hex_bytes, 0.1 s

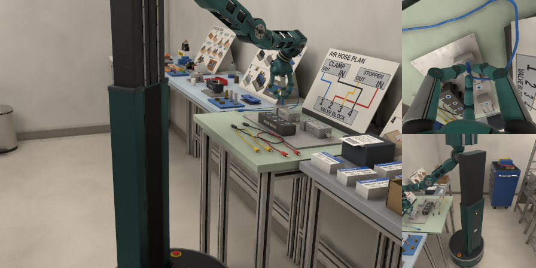R 349 444 1893, 10 99 -4, 84 -10 -53, 16, tips 0 -16 152, 14 8 152, -15 8 152. Base. Camera 535, 0 31 95, 100 -1 0

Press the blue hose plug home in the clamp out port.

800800800800800800EC28008357F77CA7DE7FF8307E97FE800800800
